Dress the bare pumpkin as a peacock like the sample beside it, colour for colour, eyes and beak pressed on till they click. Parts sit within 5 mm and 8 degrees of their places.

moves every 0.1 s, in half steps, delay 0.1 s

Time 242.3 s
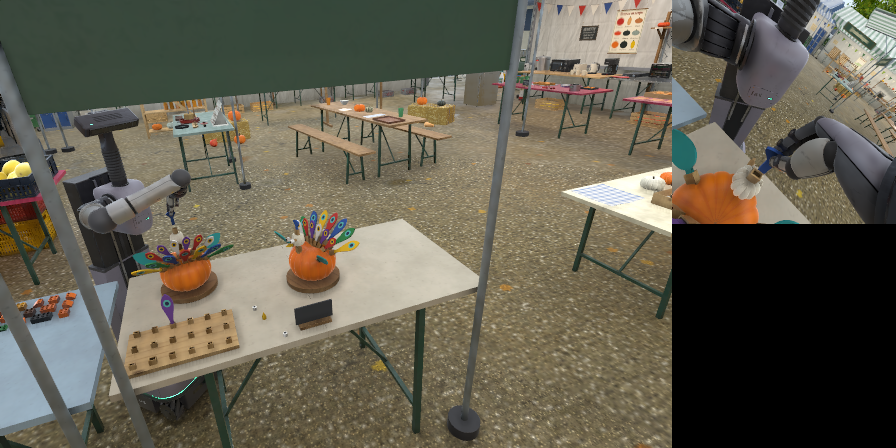C525 R323651610476597490452497588000t512534604i518546605m505546605r491536547e290631555

hold
R499500502
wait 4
R499504502502498501500
R500508500502494504500i498483491m499483489
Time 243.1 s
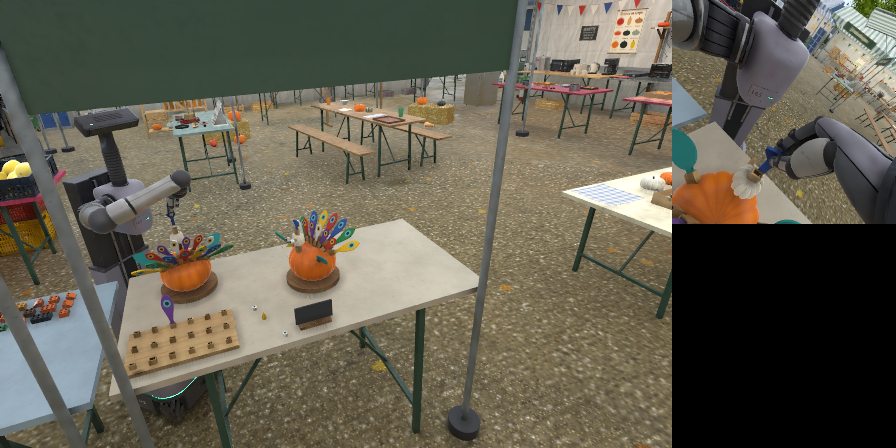C525 R323651610476597490452497588000t512534604i518546605m505546605r491536547e290631554

R501512498504492505500
R502512501i498484492
R501514503i497486494
R501514503i497485493
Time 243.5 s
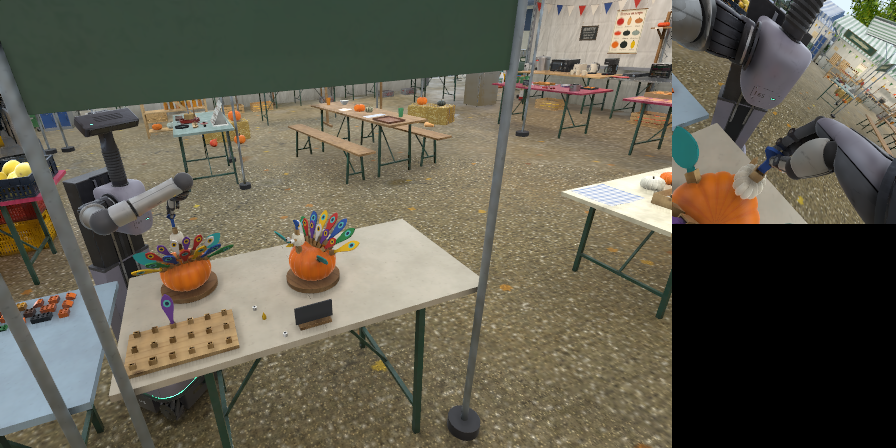C525 R323653609474596491449494586000t512534604i519546605m505545605r491536547e291632555

R499514502
R501512503t504531482i494490495
R500512504
R500512504i495487494
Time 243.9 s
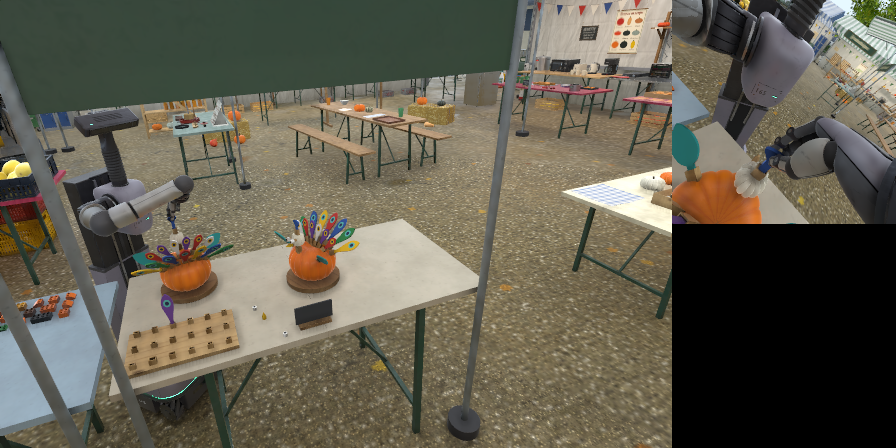C525 R324656609474596491449494586000t513535604i521547605m505546605r491536547e291634554

R499514502t504530483i496484493m499483490
R499514502
R499514502i495486494
R499512502i494489495m498482488
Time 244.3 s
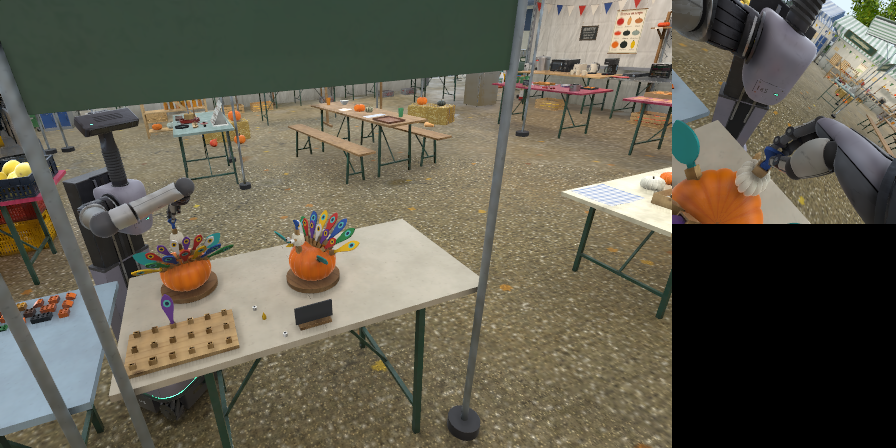C525 R324659609474596491449494586000t513534604i524545605m506546605r491536547e291635554

hold
hold
Rt505531483i494487494
hold
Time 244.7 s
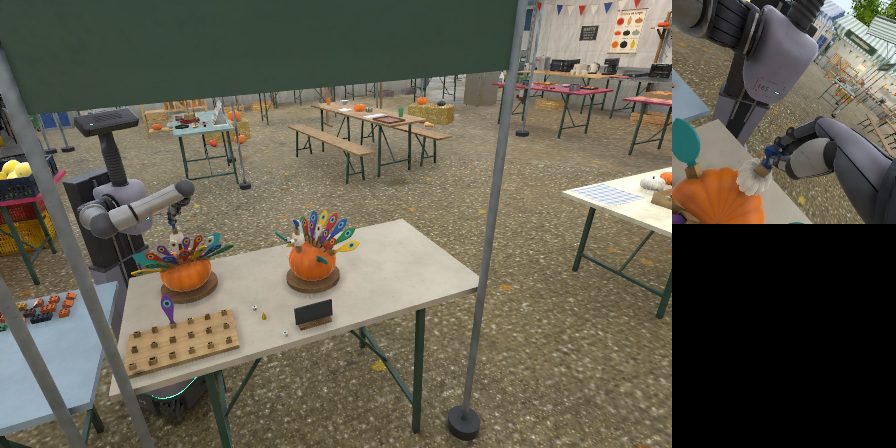C525 R324660609474596491449494586000t513534604i521546605m505546605r491536547e291635554

Ri496484493
Ri498481491m499484490
Ri500479489
Rt501516493i502486494m500492496
